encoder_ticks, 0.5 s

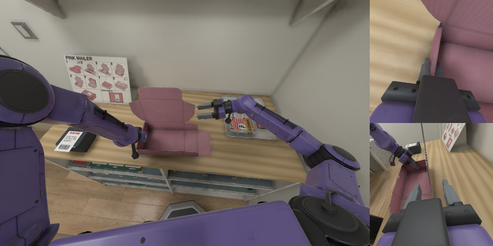R joints 50 60 123 96 -28 -57 -59, 552 -149 974, 21 92 -33, 98 -22 0, 56. L joints 135 -3 9 118 9 15 -20, 521 166 849, 49 -9 -87, -18 -98 0, 13. Torso joints 740. Base. Head -8 52. Camera 124 -11 1449, 61 -8 -79, -14 -99 0
2611,2732,3447,3139,1729,1395,1374,56,3583,2018,2151,3387,2151,2221,1816,13,740,0,0,2048,1958,2640

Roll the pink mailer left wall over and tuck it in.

2517,2542,3498,3059,1822,1483,1163,56,3580,2019,2151,3384,2152,2217,1816,7,740,0,0,2048,1958,2640
